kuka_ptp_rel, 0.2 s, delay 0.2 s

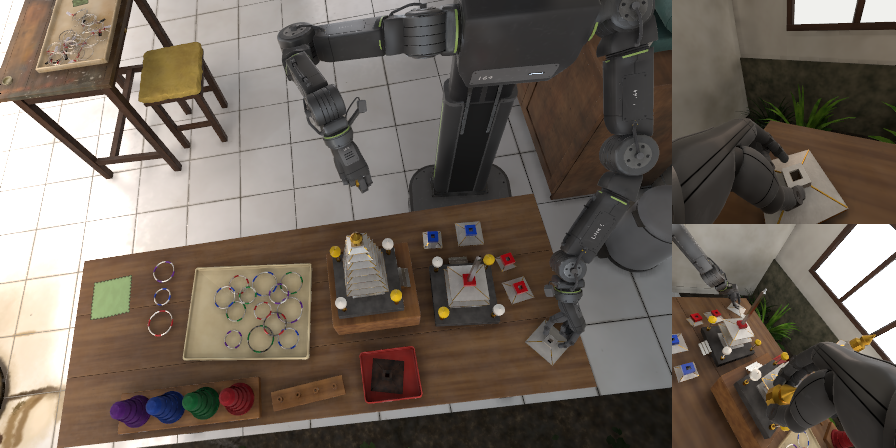R joints 127 107 -110 129 93 -71 -3, 373 -374 1172, 0 0 -100, 89 45 0, 18, tips 12 24 104, 20 54 105, 5 55 105, -9 36 47, -18 35 43. L joints 53 11 -91 42 1 -32 147, 682 97 829, 44 -47 -77, -73 -68 0, 19, tips 13 -17 104, 13 -61 105, 5 -36 62, -8 -34 55, -18 -33 50. Torso joints 845. Base. Camera 892 -304 2073, -41 -13 -90, -1 99 -14

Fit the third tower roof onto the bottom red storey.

R: PTP_REL {A1 -0.02, A2 -0.07, A3 -0.08, A4 -0.19, A5 0.03, A6 0.08, A7 -0.13}
R: GRIP(2.9)
L: PTP_REL {A1 0.01, A2 -0.24, A3 0.01, A4 -0.43, A5 0.07, A6 0.17, A7 -0.09}
L: GRIP(12.4)
L: SET_thumb({thumb_x 0.0, thumb_y 1.8, thumb_z -0.3})
L: SET_index({index_x 0.5, index_y 2.5, index_z -0.3})
